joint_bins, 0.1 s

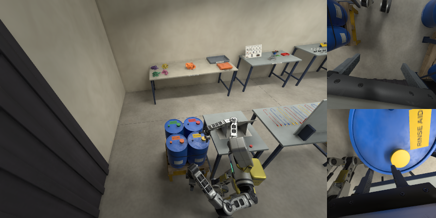R joints 63 109 -75 125 -89 78 6, 253 -448 81, -1 0 -100, 19 -98 0, 50. L joints 123 27 -89 68 -68 115 -134, 470 168 385, 0 0 -100, 0 100 0, 110. Torso joints 412. Base. Camera 540 600 1532, 14 -74 -66, -99 -11 -9

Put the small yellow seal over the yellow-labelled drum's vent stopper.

128 129 128 128 128 128 128 115 128 128 128 129 128 128 129 255 128 103 128 124
